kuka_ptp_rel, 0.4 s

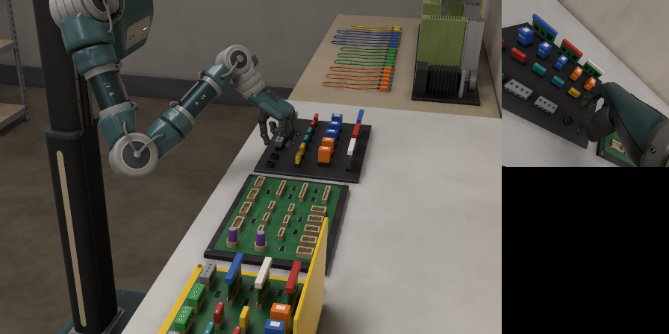R joints 24 19 -42 121 4 -98 46, 473 -17 61, 1 0 -100, 100 1 1, 39, tips 15 20 124, 24 74 125, 6 73 125, -10 40 66, -22 39 60. Torso joints 770. Base. Camera 791 -1431 697, -24 87 -44, 96 26 0

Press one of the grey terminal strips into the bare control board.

PTP_REL {A1 2.71, A2 -8.39, A3 -6.60, A4 -4.87, A5 -5.34, A6 -3.45, A7 3.53}
GRIP(39.2)
